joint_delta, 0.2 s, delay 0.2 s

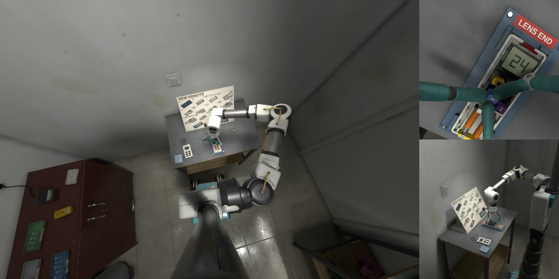R joints 94 37 -115 107 -95 67 -26, 430 -92 27, 0 0 -100, 12 -99 0, 9, tips 0 -10 166, 11 5 167, -10 5 167. Torso joints 390. Base. Camera 49 -14 1069, 36 -5 -93, -14 -99 0

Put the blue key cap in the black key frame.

R489497496493491492497496t500499500i497499499m503500499 B500500500
